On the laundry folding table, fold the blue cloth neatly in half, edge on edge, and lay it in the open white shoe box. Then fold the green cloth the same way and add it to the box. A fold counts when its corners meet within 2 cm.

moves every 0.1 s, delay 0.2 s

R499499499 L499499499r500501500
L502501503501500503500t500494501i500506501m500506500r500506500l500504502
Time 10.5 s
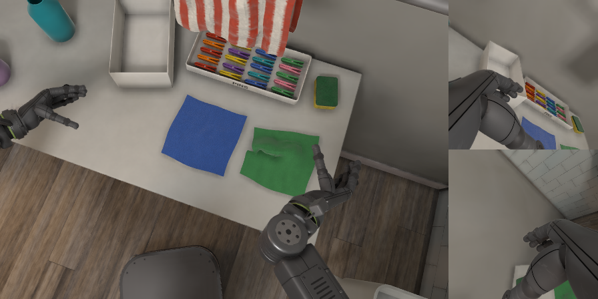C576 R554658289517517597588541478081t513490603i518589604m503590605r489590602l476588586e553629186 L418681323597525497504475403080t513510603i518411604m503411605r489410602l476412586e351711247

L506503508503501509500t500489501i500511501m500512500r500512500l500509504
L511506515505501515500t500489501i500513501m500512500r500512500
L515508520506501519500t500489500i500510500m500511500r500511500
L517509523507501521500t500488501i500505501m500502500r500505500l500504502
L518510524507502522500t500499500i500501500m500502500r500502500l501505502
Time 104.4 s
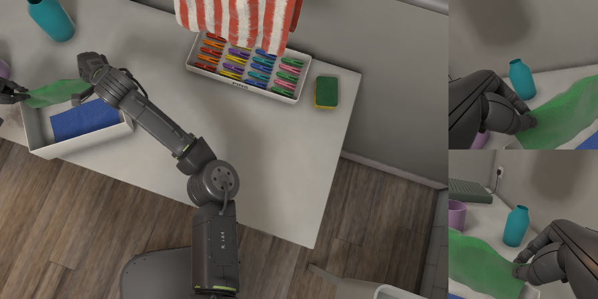C576 R411702352453588505465476591000t510532605i516543606m505538553r491536547l482535543e494690279 L375701340537588529519524405000t514469606i514457605m505462554r491464547l482465543e329676237

R497542503504492485500t503511496i501488495e481502499 L502541505495508514500t500485494i503514494m500500499
R498538499503492484500t503513495i501486494 L504537501493508515500t499487495i502513495
R499532492501492483500t503515494i500485493m500500499 L506532495491508515500t500486495i503515494
R503525484499493483500t502513495i499487494 L509526486490507514500t500487496i503513495
R505520477498493484500t503510497i500489496 L511520479489507512500t499487496i502511496
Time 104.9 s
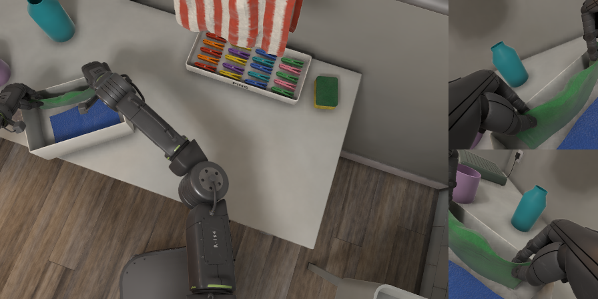C576 R410719353469595505452480585000t511532605i517542606m505538553r491536547l482535543e489693279 L375719342524595520504520402000t514469605i514457606m505462553r491464547l482465543e333679241

R508516473496494485500 L513516474489506510500
R508515472495496487500t504512497i501487495 L513515473489505508500
R508516474494497490500t504514496i502486494 L512515476489503505500t500488496m500500501
R507517478493499492500t504516494i502484493 L510517479490501503500
R505518485494499494500t505518493i503482492 L507517486491500502500
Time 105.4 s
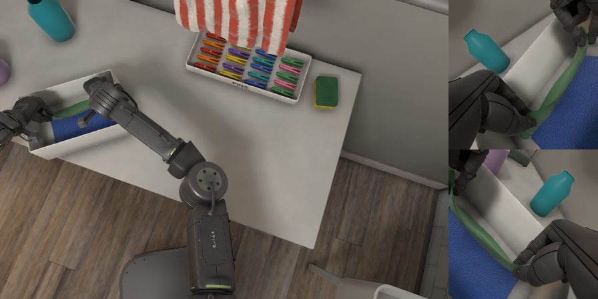C576 R412727344489599499442495581000t510532605i515542605m505538553r491536547l482535543e489693279 L379727333510599505494506400000t512469605i514457606m505462553r491464547l482465543e334679242

R503517490495500494500t504512496i502487495 L505517491493500502500
Rt504510497i502490496 L502512496495500502500
R501506497i500490496
Rt503511497m500500501
Ri499491496
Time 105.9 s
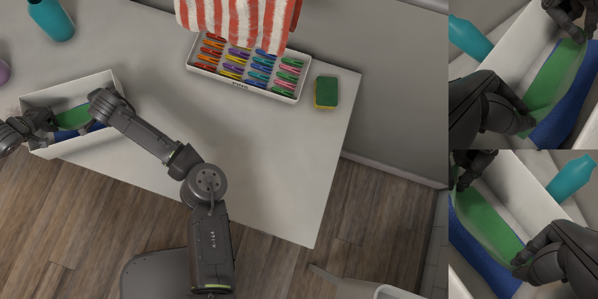C576 R414734339497600492442505581000t510532605i518540605m505538553r491536547l482535543e489695278 L380734328507600494493495400000t512469605i514457605m505462554r491464547l482465543e335680244

hold
hold
Rt505512497 L501499499
hold
R503499499 L503499499e502497502
Rt506511497
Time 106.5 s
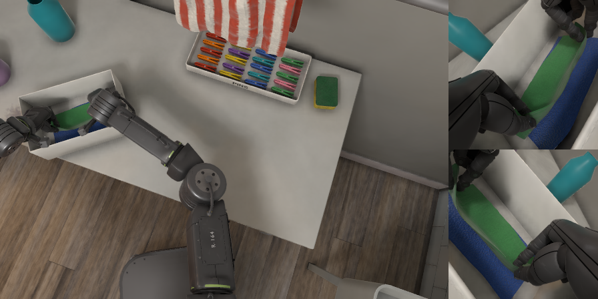C576 R414734339498600492442505581000t507533605i515541605m505538553r491536547l482535543e488695278 L380734328506600494493494400000t512469605i514457605m505462554r491464547l482465543e335681244

R503500499
hold
hold
hold
R502500497499500499500 L502501498499500500500
R502502496498500498500 L503502496498500500500
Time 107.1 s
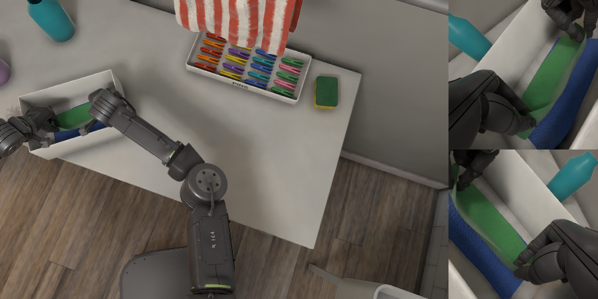C576 R414735339498600492442505581000t508533605i515542605m505538553r491536547l482535543e489695278 L381734328506600494493494400000t512469605i514457605m505462554r491464547l482465543e336680244

R502503495497500498500 L503503495496500500500
R502504495497500498500 L503503495496500501500
L502502496
hold
R501499498499500499500 L501500498499500500500
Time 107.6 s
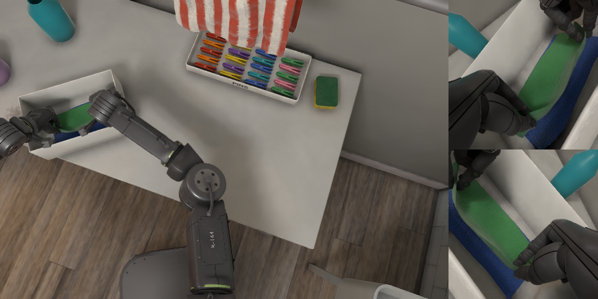C576 R415736338500599489442509581000t508533605i515542605m505538553r491536547l482535543e488695278 L382735327506599490493491401000t512469605i514457605m505462554r491464547l482465543e336680245

R501499498
hold
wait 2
Rt506509497i501491496m500500501r500500501l500500501 Lt501490497i502509497r500500501l500501501
Rt505501499i499500499m500499504l501499503 Lt501497498i500500499m500501504r500501504l501501503
Rt505492500i498511501m500498506r500499504l501497504 Lt501506499i499490500m500502506r500502506l501503504
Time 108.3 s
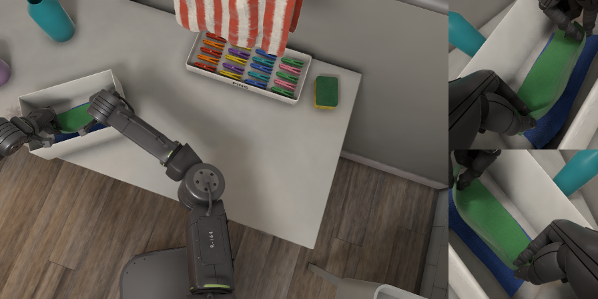C576 R415736338501599487442511581000t508533605i515542605m505538553r491536547l482535543e487695278 L382735327506599489493489401000t512469605i514457605m505462554r491464547l482465543e336680245

Rt505489500i498515500m500499506r501498507l500499503 Lt500509499i498486500m500500506r500502507l500501503
Rt505490500i499515500m500500503 Lt500509500i498486499m500500505
Rt501494500i499508500m500500502l500500501 Lt500506500i499492499m500500502l500500501
Ri500503500m500500502r500500502l500500501 Lt500502500m500500502l500500501
Rl500500501 Ll500500501
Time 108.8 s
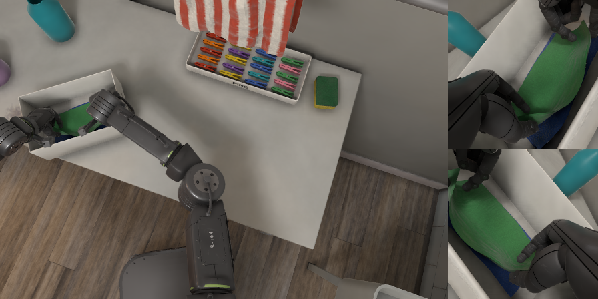C576 R415736338501599487442511581009t512524604i513554605m505536560r492534554l482534547e488695278 L382735327506599489493489401009t513476605i513446605m505463560r491466554l482467547e336680245

R502499499i500499500l500500501 L500499498m500500501l500500501
R503499498t500501500l500500501 Ll501500501
R504497498l501499502 L499497497l501500501
R504495497501500501500 L499495496501500500500l501500501
R504491498501500502500 L499491496502500499500l500500501
R504487497502500503500 L500487496504500499500
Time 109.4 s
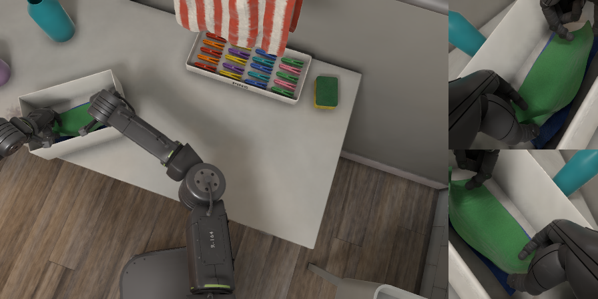C576 R415736338501599487442511581012t513522605i513557605m505536562r492534555l482533549e488695278 L381735326506599489493489401012t513478605i513443605m505463562r491466555l482467549e336680245

R504483497503500505500 L500483496505500498500
R505481497504501506500 L500481496506499498500
R505476497505502508500e519498501 L499476495508498496500
R507469496506504512500e524497502 L498469494512496494500
R507462495507506515500 L498462492514494492500
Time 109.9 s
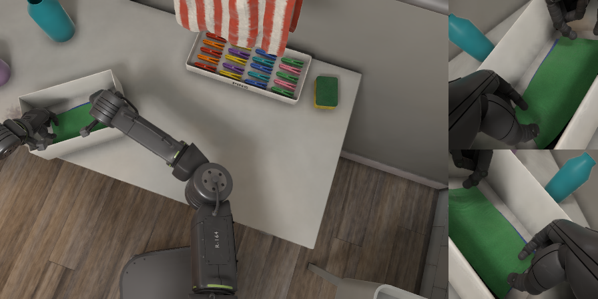C576 R416731337496599491442506581012t513522604i513557605m505536562r492534556l482532550e492695278 L381731325508599494493494400012t513478605i513443605m505463562r491466555l482467550e333679242

R508458494507507518500 L498458491516493490500
R508456493507508519500 L498456490516492488500
R509456493505510520500 L499456490516490486500e484495475
R508459493504510520500 L499459490515490486500
R507464494503509518500 L500464491513491487500
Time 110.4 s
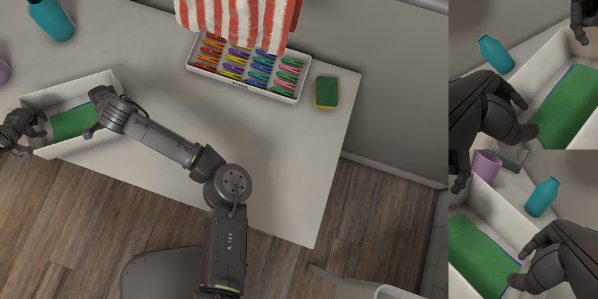C576 R418717336477597501449487585012t513522604i513557605m505536562r492534556l482532550e504695278 L380717323519597513502513401012t513478605i513443605m505463562r491466555l482467550e327677233

R505473495502507514500 L500473493509493490500
L500483495
R502493498
L501497499501500499500
hold
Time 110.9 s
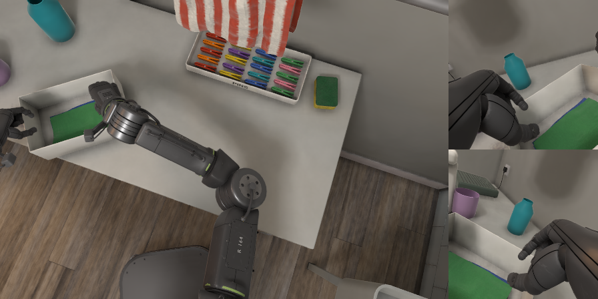C576 R419704334457590509464473589012t513522604i513557605m505536562r492534556l482532550e510697276 L380703321531590531516527405012t513478605i513443605m505463562r491466555l482467550e322676226

hold
R503498500500499500500t500497500i500503500 L498500499503506502500t500504500i500496501
R505498501500497499500t500491500i500508500 L496502500504512504500t500509500i500491501
R507497503499496497500i500508500 L493503501506518506500t500514500i500486500
R509496504498495496500i500506500 L492504501507521507500t500513500i500488500
